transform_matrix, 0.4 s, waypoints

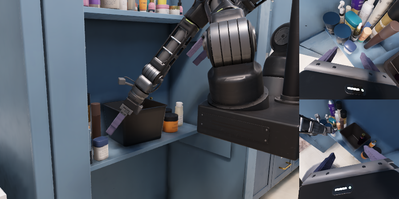R 430 -136 396, 52 39 -76, 77 -61 21, 110. L 540 209 137, 45 38 -81, 65 -76 0, 88. Camera -319 839 476, 70 -68 -21, -69 -72 1
right matrix: 0.375 0.766 0.522 0.430 0.690 -0.607 0.394 -0.136 0.619 0.212 -0.756 0.396; gripper: 0.110
left matrix: 0.616 0.646 0.451 0.540 0.523 -0.763 0.379 0.209 0.589 0.003 -0.808 0.137; gripper: 0.088

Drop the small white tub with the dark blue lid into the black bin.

right matrix: 0.374 0.766 0.523 0.430 0.691 -0.607 0.394 -0.135 0.619 0.214 -0.756 0.396
left matrix: 0.605 0.664 0.440 0.579 0.537 -0.748 0.391 0.237 0.588 0.000 -0.809 0.074
